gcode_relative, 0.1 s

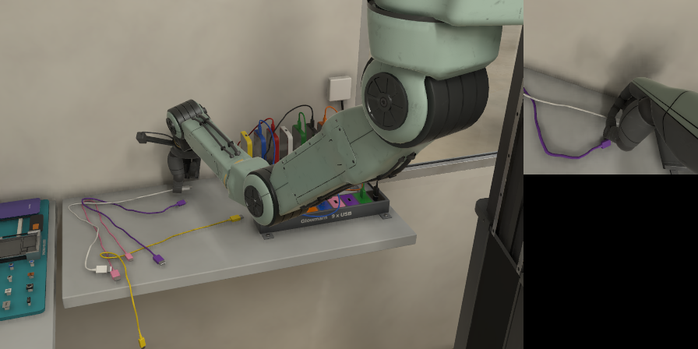R 467 -644 869, 12 8 -99, -2 -100 -9, 0, tips 23 49 130, 25 63 131, 8 54 75, -14 52 67. Camera 285 672 1612, -2 -88 -47, -100 2 -1

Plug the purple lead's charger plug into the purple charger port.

G4 P0
